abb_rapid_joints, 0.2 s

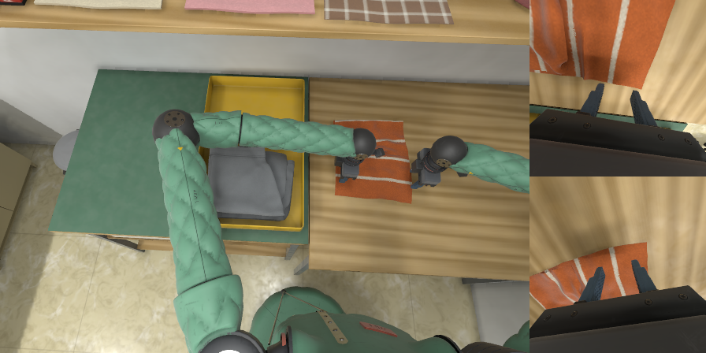R joints 92 63 -108 125 -99 76 -23, 610 -301 72, 1 0 -100, -100 8 -1, 48. L joints 86 25 -100 114 82 -81 -4, 621 -58 69, -1 0 -100, -100 6 1, 48. Torso joints 640. Base. Camera 208 183 1046, 37 3 -93, 5 -100 -1
T_ROB_R: MoveAbsJ [92.3,63.4,-108.0,125.1,-99.3,76.1,-23.0], vmax, fine, tool0;
T_ROB_R: g_MoveTo 48.3;
T_ROB_L: MoveAbsJ [86.0,24.8,-100.1,113.6,82.0,-80.7,-3.8], vmax, fine, tool0;
T_ROB_L: g_MoveTo 47.6;
Set_torso [640.3];
Set_base [0.0,0.0,0.0];

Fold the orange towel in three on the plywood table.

T_ROB_R: MoveAbsJ [91.5,64.3,-108.1,126.8,-100.5,75.9,-21.4], vmax, fine, tool0;
T_ROB_L: MoveAbsJ [85.5,24.9,-100.3,115.0,81.1,-80.8,-0.9], vmax, fine, tool0;
Set_base [0.2,0.0,0.0];
